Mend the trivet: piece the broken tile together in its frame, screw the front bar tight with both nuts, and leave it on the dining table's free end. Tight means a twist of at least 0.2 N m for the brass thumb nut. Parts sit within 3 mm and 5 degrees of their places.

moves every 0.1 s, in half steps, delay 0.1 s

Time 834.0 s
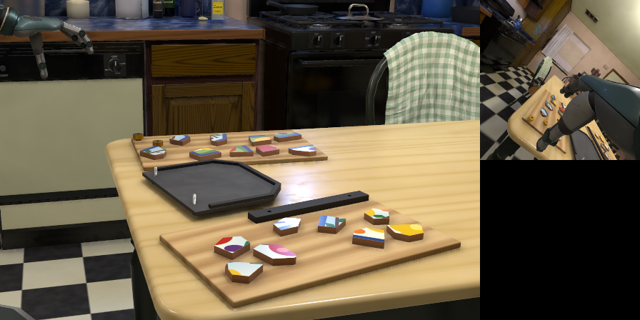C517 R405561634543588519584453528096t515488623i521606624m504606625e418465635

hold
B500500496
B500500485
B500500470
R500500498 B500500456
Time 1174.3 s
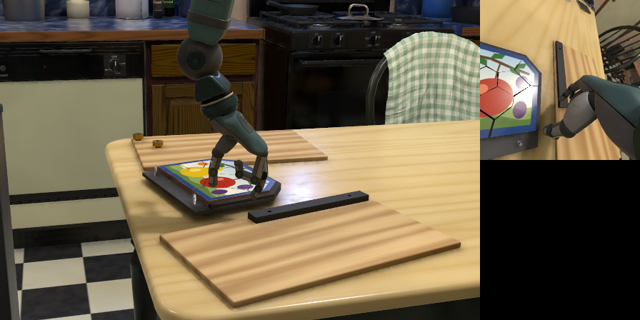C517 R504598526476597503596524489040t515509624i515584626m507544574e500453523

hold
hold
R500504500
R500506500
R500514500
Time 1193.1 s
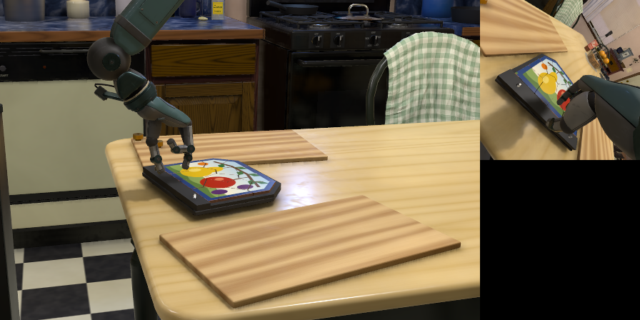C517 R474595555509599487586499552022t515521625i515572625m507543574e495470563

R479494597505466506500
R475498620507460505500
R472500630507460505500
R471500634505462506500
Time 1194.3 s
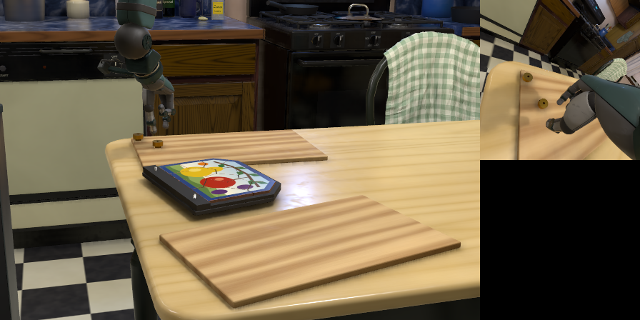C517 R459597628501600499542500591022t515521625i515572625m507543574e453457609

R496508515
hold
hold
hold
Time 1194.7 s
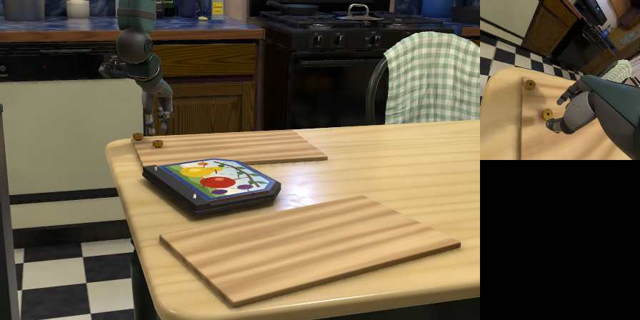C517 R458599631500600500542500591022t515521625i515572625m507543574e452458610

hold
R500502500
R500508500
R500518498
R500526498
R500528500
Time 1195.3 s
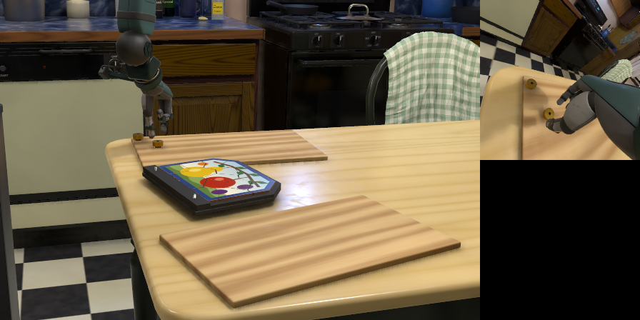C517 R458602631500600500542500591022t515521625i515572625m507543574e452462610

R500528500t500502500i500499500
R500520500t500506499i500495499m500500499
R500510500t500502500i500499500m499500500
R500504498
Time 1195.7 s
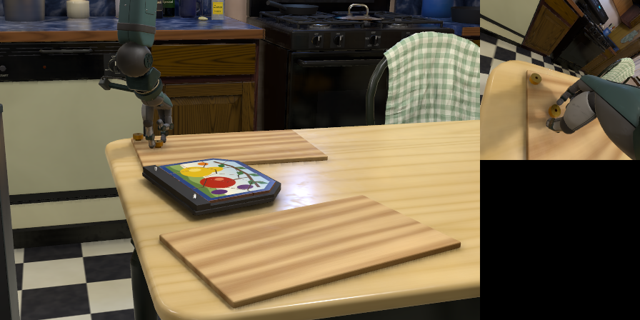C517 R458607631500600500542500591018t515524624i515570625m507543574e452466610

Ri500501500
hold
R500500500t500505500i500495500
Rt500506500i500496500
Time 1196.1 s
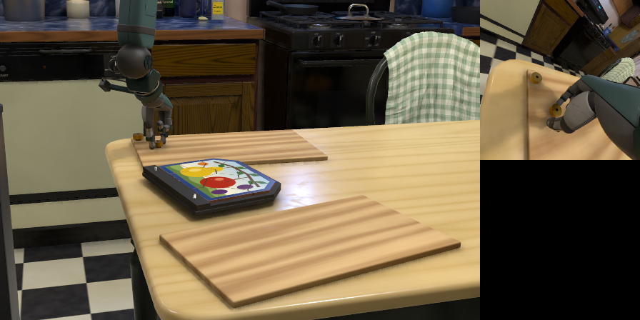C517 R458607631500600500542500591018t515524625i515570625m506543574e452467610

Rt500506500i500496500
Rt500505500i500496500
Rt500500499i500498500
Rt500503499i500497499
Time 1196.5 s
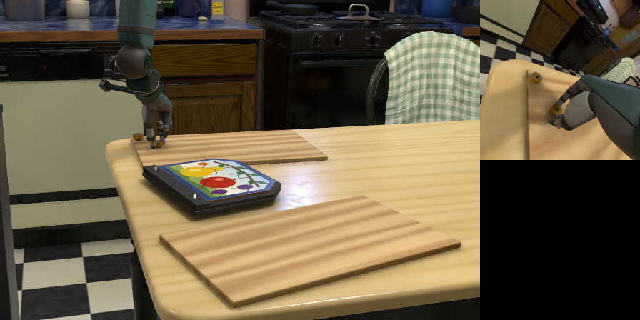C517 R458607631500600500542500591012t515528625i516567626m506543574e452467610

Rt501508498i501493498m501500497
Rt501510498i501492498
Rm500500497
Ri501492498m500500497
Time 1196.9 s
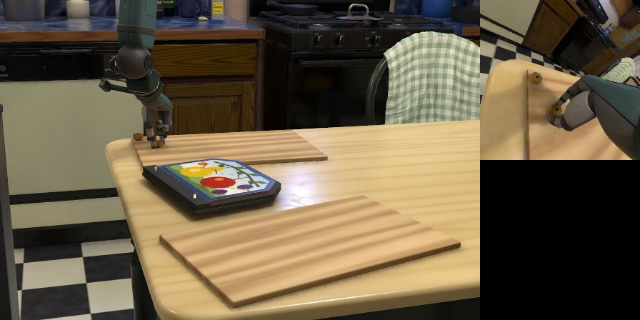C517 R458607631500600500542500591010t515530624i516566625m507543571e452467610

Rm500500497
Rm500500497
hold
R500498500m500500497
R500492500
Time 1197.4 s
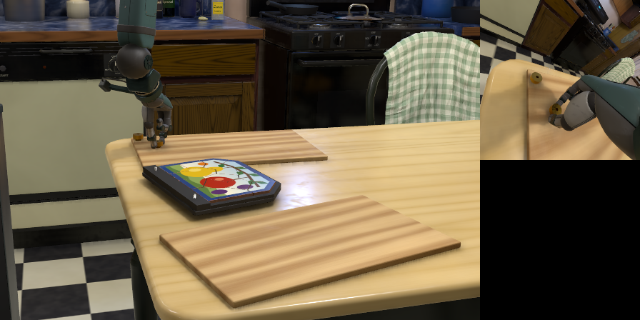C517 R458607631500600500542500591010t515530624i516566625m506543567e452467610

R500484498m500500497
R500466496500502500500
R501450490
R503452472500504500500m500501499
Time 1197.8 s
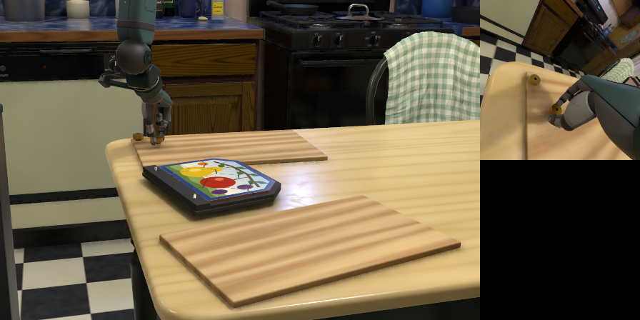C517 R458602630500600500543500590010t515530624i516566625m506543564e452460610

R506464447500508500500
R509482420500514500500
R511494398500518500500
R513500384500522500500
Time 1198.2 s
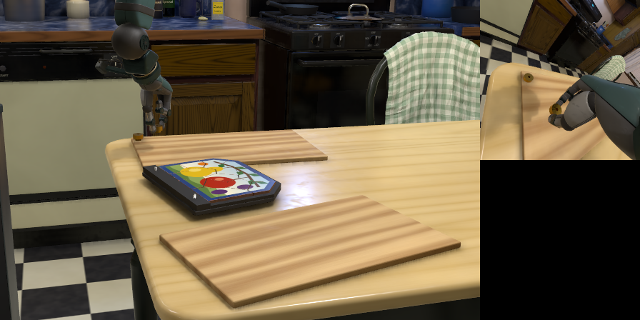C517 R459595617500600500549500587010t515530624i516566625m506544563e459457606

R514500378500526500500
R514502374500530500500
R514502378498532500500
R513502388498534500500
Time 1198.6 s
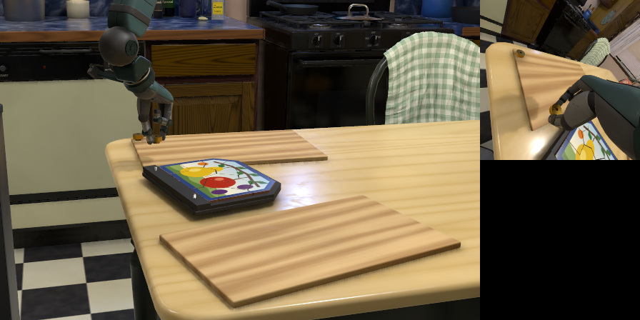C517 R461596591500600501566500575010t515530624i516566625m506544563e474465596

R511502402500532500500
R508504429500524498500
R507504455498516500500
R503502475498508500500
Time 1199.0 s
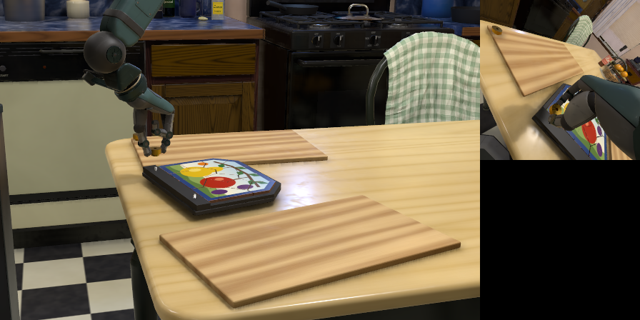C517 R463596574500600501580499560010t515530624i516566625m506544563e484471583

hold
hold
R502500500
hold
hold
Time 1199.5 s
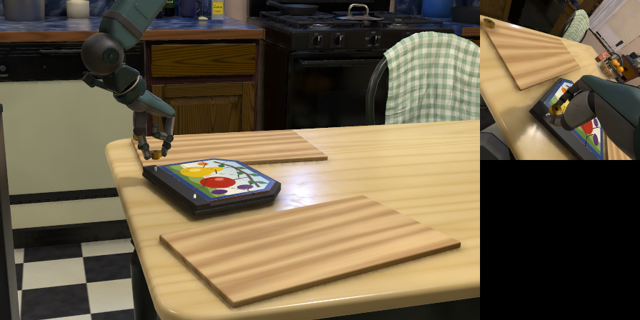C517 R464596572500600500581500559010t515530624i516566625m506544563e485472582

hold
R500502500
R500506498500502500500
R498514498
R498518498
R500516500
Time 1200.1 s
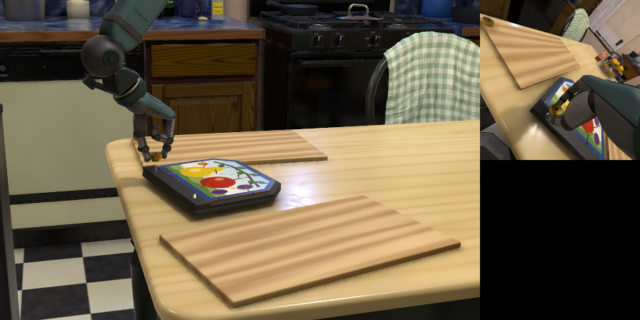C517 R463598571500600500581500558010t515530624i516566625m506544563e484474582

R500510500
R502506500
hold
R500502498
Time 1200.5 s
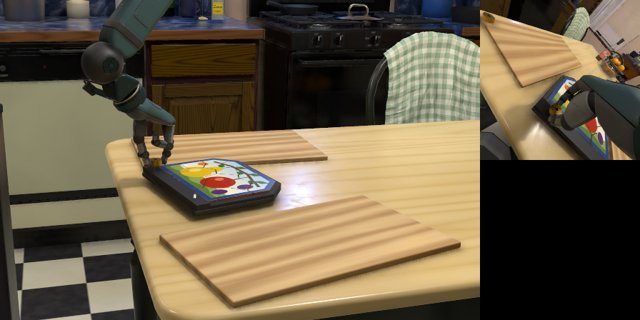C517 R464601571500600500582500558010t515530624i516566625m506544563e484476581

R498502496
R496500498
R496500502500498500500
R498500504
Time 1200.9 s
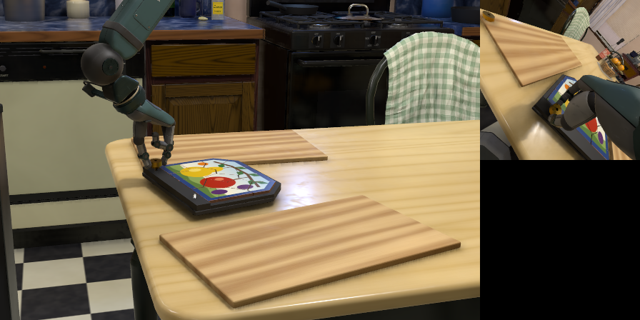C517 R463601571500600500581500558010t515530624i516566625m506544563e484476582

R502500504
R506500499500502500500
R504500496
R500500496500502500500
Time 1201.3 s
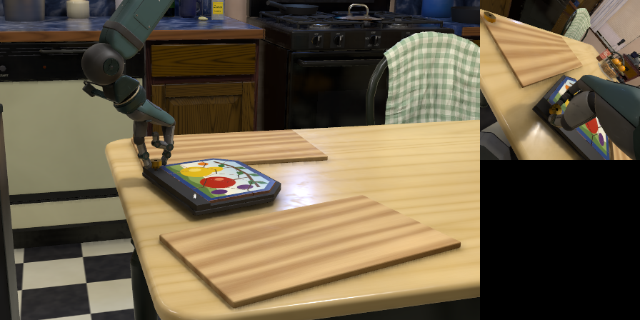C517 R464601571500600500581500558010t515530624i516566625m506544563e484476581

R496500496
R496502500500500500500
R498502502500498500500
hold
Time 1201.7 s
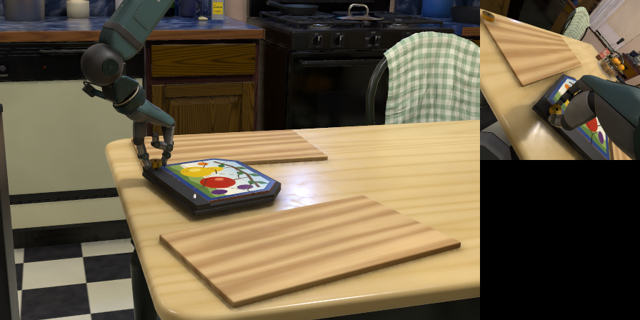C517 R463601571500600500582500558010t515530624i516566625m506544563e484477582

hold
R502500500
hold
hold
hold
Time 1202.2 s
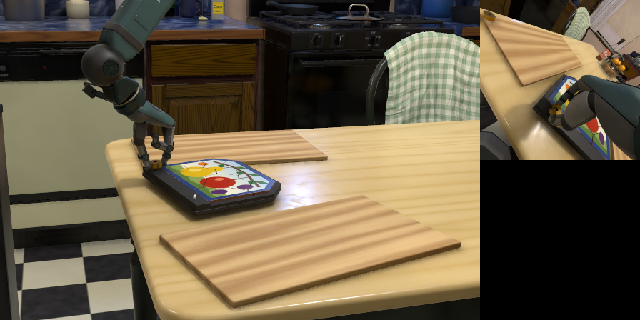C517 R464601571500600500581500558012t515529625i516567625m506544563e484477581

Rt501504499i500496499
Rt500501500i500499500
Rt500498500i500502500
Rt500497500i500503500
hold
Ri500501500
Rt500498500m500499505
Rt500498500m500499507
R500502500m500499507
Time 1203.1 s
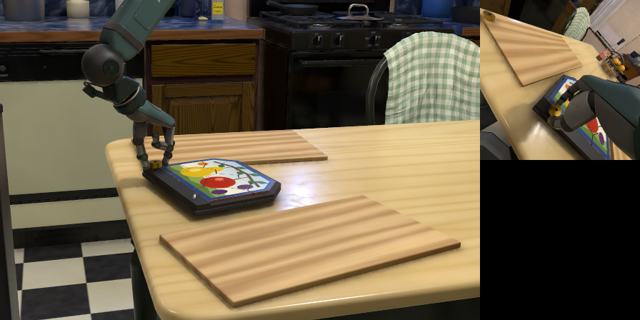C517 R464601571500600500581500558015t515526624i516569625m506543566e484477581

R502504500m500500506
R504504504m500501503
R511502507i499500500m500500502
R510500519500496500500m500500501
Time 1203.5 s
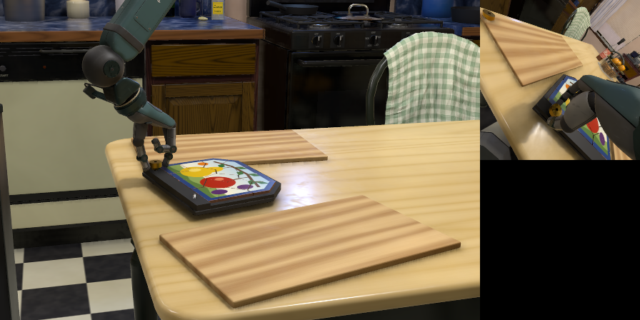C517 R464602572500600500581500558016t515525624i516569625m507543573e484476581

R504498534500490500500
R485498526502488500500
R459500495502492498500t501506499
R464500470500500500500t501506499
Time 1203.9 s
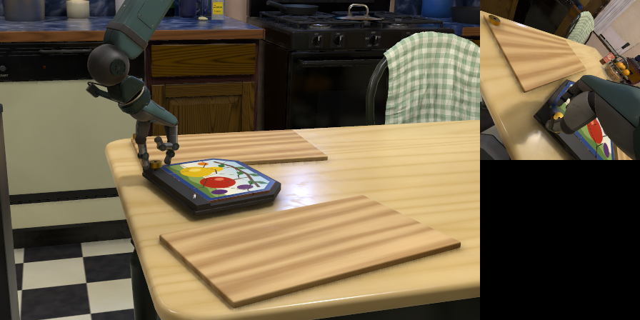C517 R463602576500600500578500563019t515522625i515569625m507543573e480477586

R500500468500512500500t500501500
R524500467500518500500
R519500458500522500500t500499500
R521500471500518502500i500495500
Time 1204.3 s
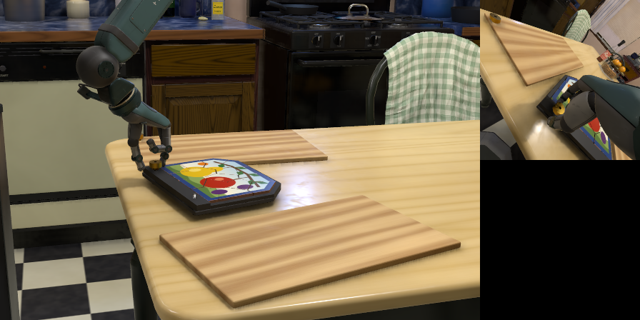C517 R463602569500600500583499556018t515525624i515573626m507543574e486479578

R543500507500508500500
R540500532498496500500i500499500
R502500532498488500500m500500501
R475500531500482500500
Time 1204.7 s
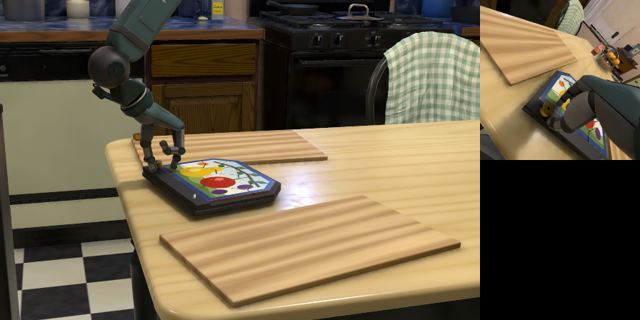C517 R469602571500600500584500554018t513523624i515569626m507543574e486475579

R478498539502480498500t504502500
R477498527500484500500t506504500
R459500493500492500500t506508500
R464500468502502500500
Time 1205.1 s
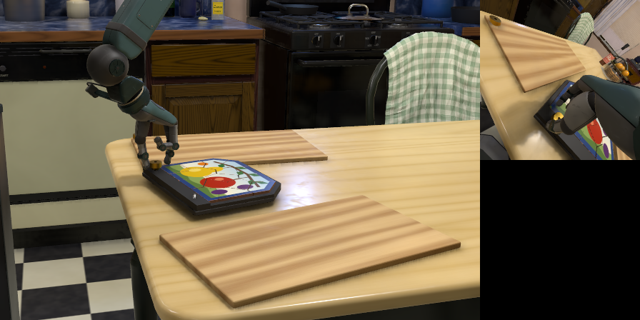C517 R463602576500600500577500564019t515522625i515569626m507543574e481477586

R500500468502512500500t500501500
R523500469500518500500t498499500
R519502458500522502500
R523500471500518502500i500495499
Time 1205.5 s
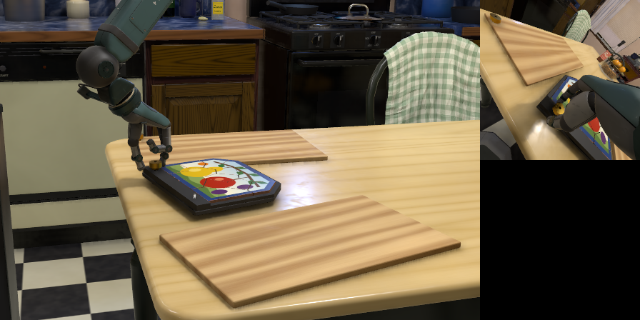C517 R463602569500600500583499556018t516525625i515573626m507543574e486479578

R543500507
R538500532498496500500i500499500
R499500530498486500500
R475498529500482498500i500501500
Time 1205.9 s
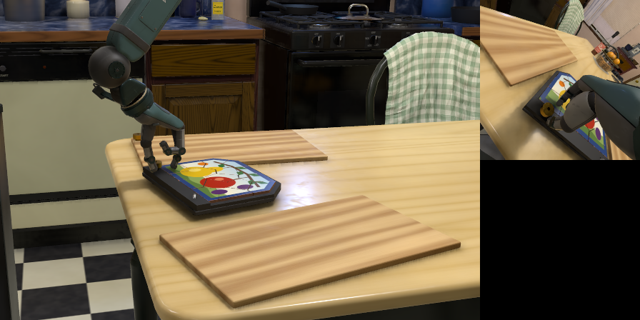C517 R468602571499600500584501554018t513523625i515569625m507543574e486475579

R480498538502482498500t504502500
R477500529500486500500t505504500
R459500495500492500500t506507499
R464500468500500500500t504507499
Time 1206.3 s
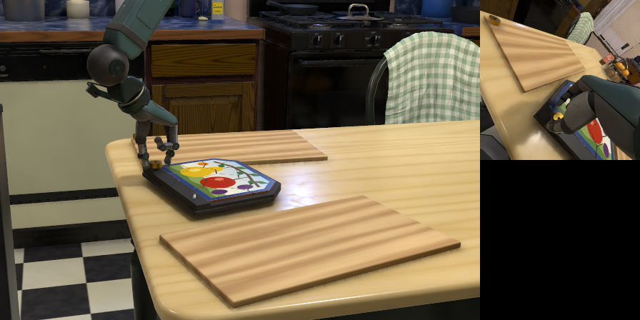C517 R463602576500600500577500563019t515522625i515569625m507543574e481477586

R500500468500512500500t500501500
R523500469500520500500
R517500458500522500500i499496499
R523500471500518500500t499499500
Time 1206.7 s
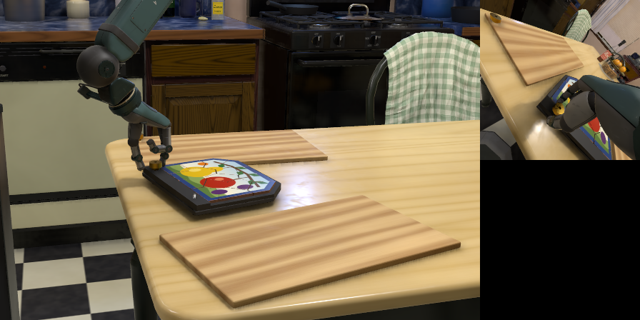C517 R463602569500600500583500556018t516525625i515573626m507543574e486479578

R543500507500508500500i500495500
R538500532500496500500i500498500
R500500532498488500500i500500501
R477500529500482500500i500501500
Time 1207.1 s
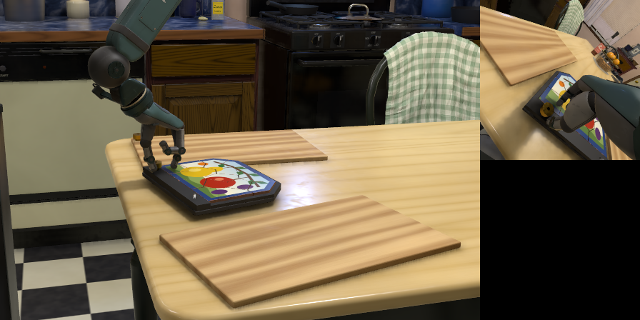C517 R468602571500600500584500554018t513522625i515568625m507543574e486475579

R480500538500482500500t503503500
R477500529500484500500t505505500
R459500495t505508499
R464500468502502500500t503507499
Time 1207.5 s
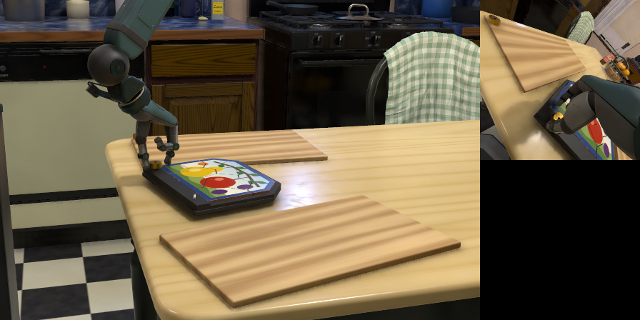C517 R463602576500600500577500564019t515523625i515569625m507543574e481477586

R500500468502512500500t500501500
R523500469500518500500t499499500
R517500458500522500500t499498500i500496499
R523500469500518500500
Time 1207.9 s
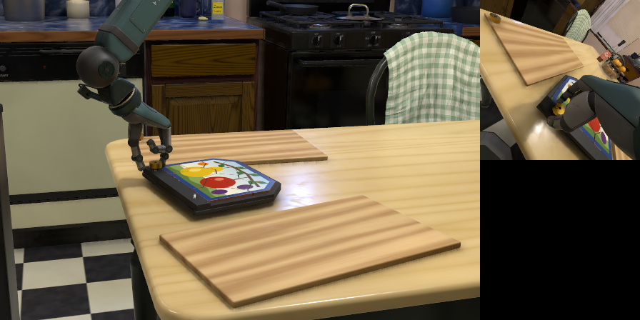C517 R463602570500600501583499556018t516525624i515573626m507543574e486479579

R543500507i500495499
R547500527498500500500i500499500
R528498519
hold
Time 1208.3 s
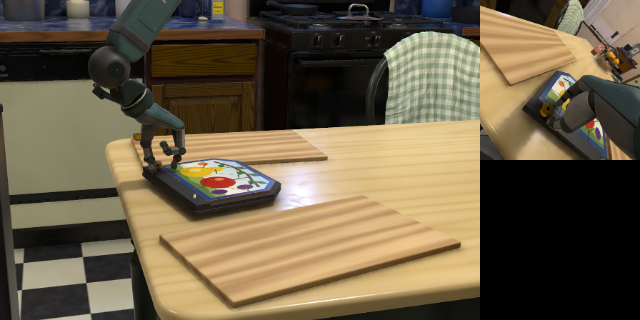C517 R470602570500600500585500552017t515524624i515569625m507543574e488474577

hold
hold
R481502508500492500500
R466500520500484500500t501501500
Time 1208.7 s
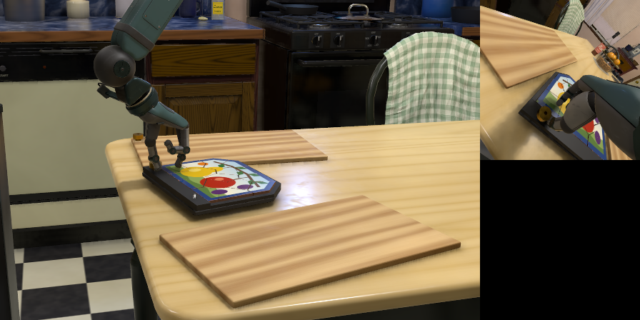C517 R470602571500600500585500552017t514524624i516569625m507543574e487475578

R470500534500482500500
R480500538500482500500t506502500
R469500514500488500500t507505500
R455500479t505507499
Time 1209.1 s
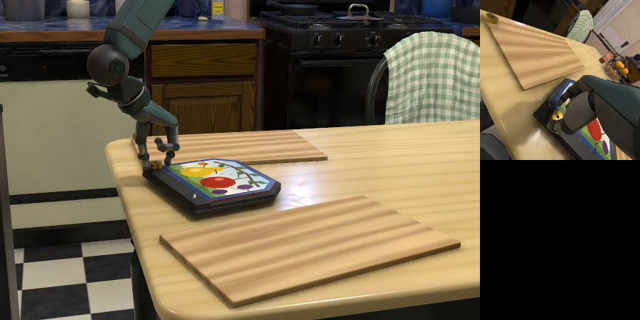C517 R464602576500600500577500563021t515520625i516569625m507543574e481476586

R480500466502506500500t501503500
R515500470502516500500t499500500
R524500465500522500500t498499500i499499500
R519500458500522500500i499496500
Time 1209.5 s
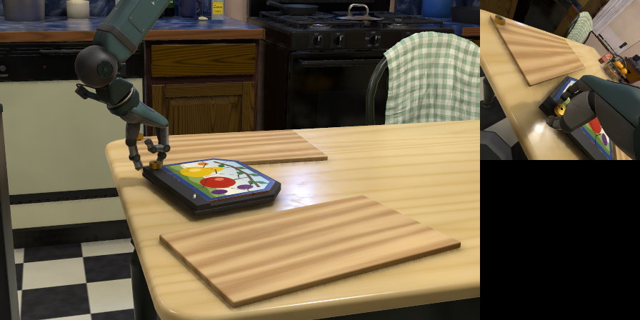C517 R462602571500600501581499558018t517525624i516573626m507543574e485479580

R533500486i499495499
R547500523500502500500
R522500536498492500500
R485500530498484500500i500501500
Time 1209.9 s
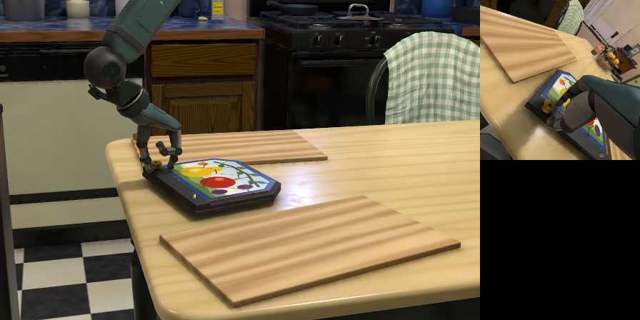C517 R469602570500600501585500553017t515524624i515568625m507543574e487475578

R476498533500482500500
R480500538500482500500t504504500
R469500514500488500500t505506500
R455500479t504508499
